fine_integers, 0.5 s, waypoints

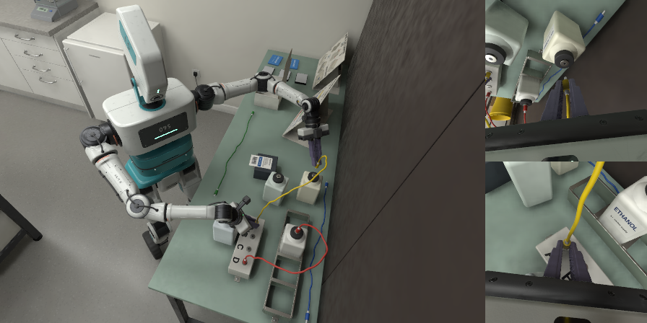R 549 166 84, 8 58 -81, 99 -14 0, 14. L 535 516 249, 56 -16 -81, 28 96 0, 14. Base. Camera 977 -292 1217, -50 42 -76, 60 80 5
54908,16620,8386,-20033,-17379,-6515,1433,53547,51585,24880,3506,24967,-1148,1398,0,0,0

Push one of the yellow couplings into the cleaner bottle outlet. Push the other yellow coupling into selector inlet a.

54874,16706,8484,-20041,-17385,-6519,24,53716,51630,24771,3502,24986,-1160,22,-25,-2,-1
